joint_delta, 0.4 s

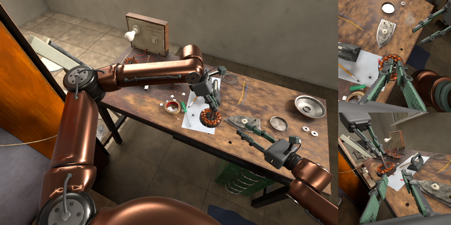R joints 50 76 -63 123 43 0 28, 637 -106 185, 48 84 -26, 87 -50 0, 43. L joints 89 57 -64 103 101 -68 -10, 672 53 225, 12 -46 -88, -96 -26 1, 13. Torso joints 278. Camera 161 31 846, 52 25 -82, 43 -91 0

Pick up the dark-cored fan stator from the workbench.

R499500500501500501500500 L514403498435496490444487
